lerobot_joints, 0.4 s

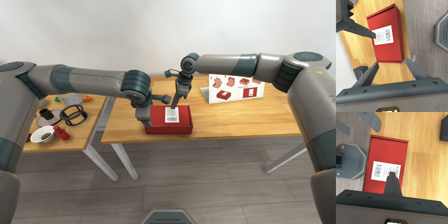R joints 94 24 -101 89 100 -67 -27, 652 -29 116, 1 26 -97, 100 1 1, 0. L joints 90 30 -89 130 65 -95 9, 547 87 168, 42 -1 -91, -91 0 -42, 99. Torso joints 686. Base. Head 0 46. Camera 138 0 611, 69 0 -72, 0 -100 0
{"right_j1.pos": 93.6, "right_j2.pos": 23.8, "right_j3.pos": -100.5, "right_j4.pos": 89.3, "right_j5.pos": 99.6, "right_j6.pos": -67.4, "right_j7.pos": -27.2, "right_grip.pos": 0, "left_j1.pos": 89.8, "left_j2.pos": 30.0, "left_j3.pos": -89.0, "left_j4.pos": 130.0, "left_j5.pos": 65.3, "left_j6.pos": -94.6, "left_j7.pos": 8.5, "left_grip.pos": 78, "t1.pos": 685.6, "forward.pos": 0.0, "left.pos": 0.0, "turn_left.pos": 0.0, "pan.pos": 0.0, "tilt.pos": 46.1}

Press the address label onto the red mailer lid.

{"right_j1.pos": 95.3, "right_j2.pos": 25.8, "right_j3.pos": -101.9, "right_j4.pos": 98.5, "right_j5.pos": 98.1, "right_j6.pos": -65.8, "right_j7.pos": -19.8, "right_grip.pos": 21, "left_j1.pos": 91.9, "left_j2.pos": 43.7, "left_j3.pos": -85.8, "left_j4.pos": 123.6, "left_j5.pos": 83.9, "left_j6.pos": -91.6, "left_j7.pos": -10.4, "left_grip.pos": 100, "t1.pos": 684.9, "forward.pos": -0.2, "left.pos": 0.0, "turn_left.pos": 0.0, "pan.pos": -0.1, "tilt.pos": 46.0}
